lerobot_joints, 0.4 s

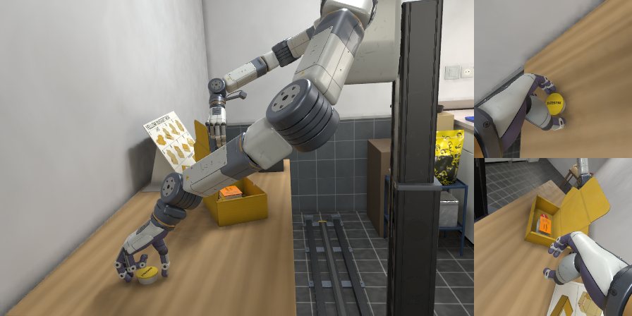R joints 70 51 -95 79 -58 60 92, 517 -245 976, 0 0 -100, -17 99 0, 34, tips 15 23 124, 24 72 125, 6 71 125, -10 40 66, -21 39 59. L joints 21 53 -52 77 22 -35 59, 528 424 818, 0 0 -100, -97 -26 0, 66, tips 15 -6 124, 24 -87 125, 6 -88 126, -10 -41 66, -21 -39 60. Torso joints 876. Base. Camera 109 1154 1275, 24 -94 -24, -97 -23 -7
{"right_j1.pos": 70.0, "right_j2.pos": 51.1, "right_j3.pos": -95.0, "right_j4.pos": 79.1, "right_j5.pos": -58.5, "right_j6.pos": 60.1, "right_j7.pos": 92.3, "right_grip.pos": 35, "right_thumb_x.pos": 15.3, "right_thumb_y.pos": 22.7, "right_thumb_z.pos": 124.3, "right_index_x.pos": 23.6, "right_index_y.pos": 71.5, "right_index_z.pos": 125.5, "right_middle_x.pos": 6.2, "right_middle_y.pos": 71.2, "right_middle_z.pos": 125.2, "right_ring_x.pos": -9.9, "right_ring_y.pos": 40.1, "right_ring_z.pos": 66.1, "right_little_x.pos": -21.5, "right_little_y.pos": 39.0, "right_little_z.pos": 59.3, "left_j1.pos": 20.6, "left_j2.pos": 53.0, "left_j3.pos": -51.7, "left_j4.pos": 77.5, "left_j5.pos": 21.6, "left_j6.pos": -34.7, "left_j7.pos": 59.2, "left_grip.pos": 69, "left_thumb_x.pos": 15.5, "left_thumb_y.pos": -6.1, "left_thumb_z.pos": 124.4, "left_index_x.pos": 23.8, "left_index_y.pos": -87.0, "left_index_z.pos": 125.1, "left_middle_x.pos": 6.3, "left_middle_y.pos": -87.8, "left_middle_z.pos": 125.7, "left_ring_x.pos": -9.9, "left_ring_y.pos": -40.5, "left_ring_z.pos": 65.7, "left_little_x.pos": -21.4, "left_little_y.pos": -39.0, "left_little_z.pos": 59.7, "t1.pos": 875.5, "forward.pos": 0.0, "left.pos": 0.0, "turn_left.pos": 0.0}

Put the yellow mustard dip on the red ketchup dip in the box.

{"right_j1.pos": 70.0, "right_j2.pos": 51.1, "right_j3.pos": -95.0, "right_j4.pos": 79.0, "right_j5.pos": -58.5, "right_j6.pos": 60.1, "right_j7.pos": 92.3, "right_grip.pos": 36, "right_thumb_x.pos": 15.1, "right_thumb_y.pos": 22.5, "right_thumb_z.pos": 124.3, "right_index_x.pos": 23.6, "right_index_y.pos": 71.4, "right_index_z.pos": 125.5, "right_middle_x.pos": 6.2, "right_middle_y.pos": 71.1, "right_middle_z.pos": 124.9, "right_ring_x.pos": -10.0, "right_ring_y.pos": 40.3, "right_ring_z.pos": 65.7, "right_little_x.pos": -21.0, "right_little_y.pos": 38.5, "right_little_z.pos": 59.1, "left_j1.pos": 20.6, "left_j2.pos": 53.0, "left_j3.pos": -51.7, "left_j4.pos": 77.5, "left_j5.pos": 21.6, "left_j6.pos": -34.7, "left_j7.pos": 59.2, "left_grip.pos": 55, "left_thumb_x.pos": 14.6, "left_thumb_y.pos": -12.9, "left_thumb_z.pos": 124.4, "left_index_x.pos": 23.8, "left_index_y.pos": -78.5, "left_index_z.pos": 125.1, "left_middle_x.pos": 6.3, "left_middle_y.pos": -80.2, "left_middle_z.pos": 125.2, "left_ring_x.pos": -10.0, "left_ring_y.pos": -40.6, "left_ring_z.pos": 65.7, "left_little_x.pos": -20.8, "left_little_y.pos": -39.0, "left_little_z.pos": 59.1, "t1.pos": 875.5, "forward.pos": -0.1, "left.pos": 0.1, "turn_left.pos": 0.0}
